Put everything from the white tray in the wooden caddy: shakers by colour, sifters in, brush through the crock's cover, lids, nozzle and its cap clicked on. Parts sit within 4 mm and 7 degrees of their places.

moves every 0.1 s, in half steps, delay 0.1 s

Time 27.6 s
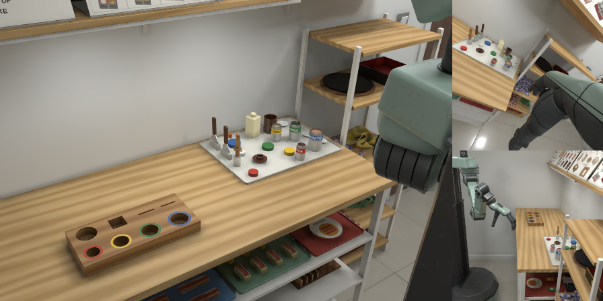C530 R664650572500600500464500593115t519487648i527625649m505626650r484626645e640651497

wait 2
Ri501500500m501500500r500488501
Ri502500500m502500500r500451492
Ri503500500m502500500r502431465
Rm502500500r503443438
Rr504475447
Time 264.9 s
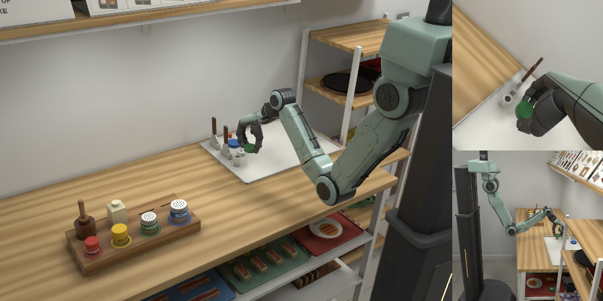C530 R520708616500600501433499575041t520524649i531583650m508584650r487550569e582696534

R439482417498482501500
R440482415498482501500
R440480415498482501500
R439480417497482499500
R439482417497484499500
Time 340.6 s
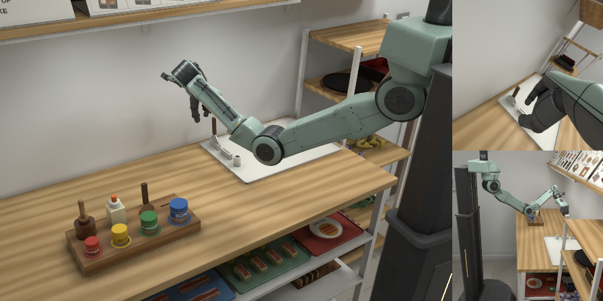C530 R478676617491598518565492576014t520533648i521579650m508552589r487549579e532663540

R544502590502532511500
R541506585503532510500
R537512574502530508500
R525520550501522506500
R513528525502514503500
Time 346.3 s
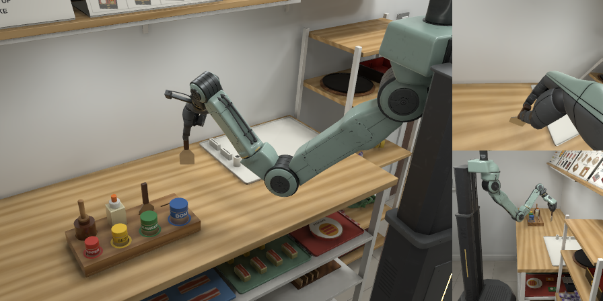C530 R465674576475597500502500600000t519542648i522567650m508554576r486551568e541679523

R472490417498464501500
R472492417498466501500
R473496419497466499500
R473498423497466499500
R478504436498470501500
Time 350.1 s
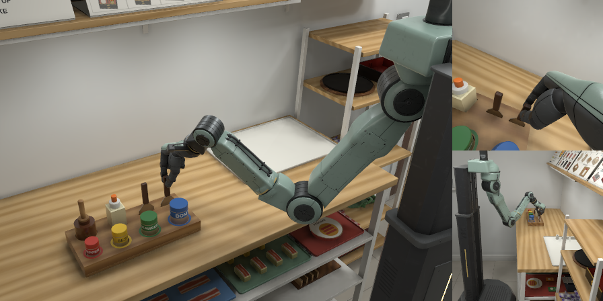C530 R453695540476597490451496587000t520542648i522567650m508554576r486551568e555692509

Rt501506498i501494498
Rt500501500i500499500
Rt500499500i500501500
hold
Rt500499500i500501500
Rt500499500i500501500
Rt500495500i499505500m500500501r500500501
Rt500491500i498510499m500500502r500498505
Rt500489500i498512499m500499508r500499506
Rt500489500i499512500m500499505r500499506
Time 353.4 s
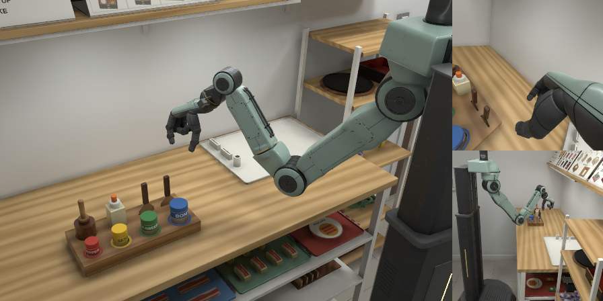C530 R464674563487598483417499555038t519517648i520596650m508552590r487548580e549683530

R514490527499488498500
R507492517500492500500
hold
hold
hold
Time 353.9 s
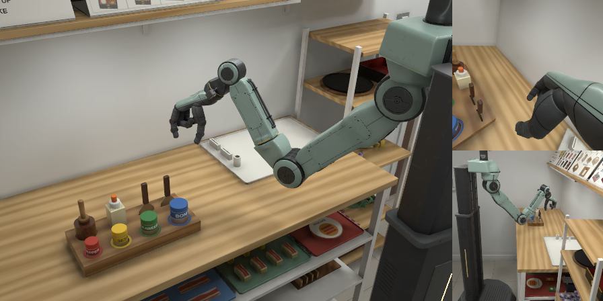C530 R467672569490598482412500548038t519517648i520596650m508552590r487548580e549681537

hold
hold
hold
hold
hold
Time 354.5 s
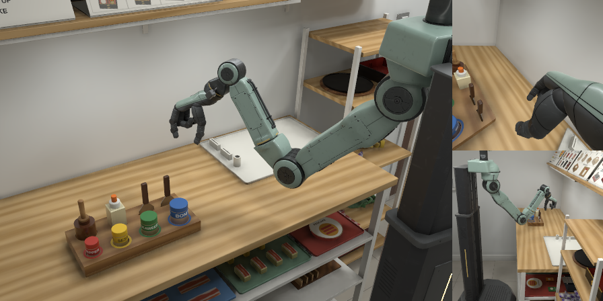C530 R467672569490598482412500548038t519517648i520596650m508552590r487548580e549681536

done
